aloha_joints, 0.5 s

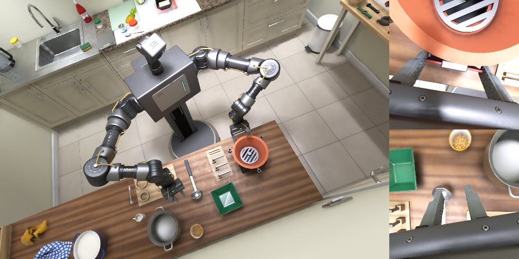R joints 113 39 -123 113 -60 -15 -16, 578 -299 239, 42 -4 -91, -7 -100 1, 36. L joints 95 35 -123 124 -54 -32 -24, 479 216 115, 35 -10 -93, -27 -96 0, 89. Torso joints 797. Base. Camera 833 -136 1348, -43 11 -89, 56 81 -18
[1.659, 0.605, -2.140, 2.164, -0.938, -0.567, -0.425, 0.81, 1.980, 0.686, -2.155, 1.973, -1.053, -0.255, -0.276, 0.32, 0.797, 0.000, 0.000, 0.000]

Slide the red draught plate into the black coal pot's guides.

[1.572, 0.613, -2.143, 2.110, -0.871, -0.625, -0.513, 0.72, 1.979, 0.687, -2.155, 1.973, -1.053, -0.255, -0.278, 0.32, 0.797, 0.000, 0.000, 0.000]
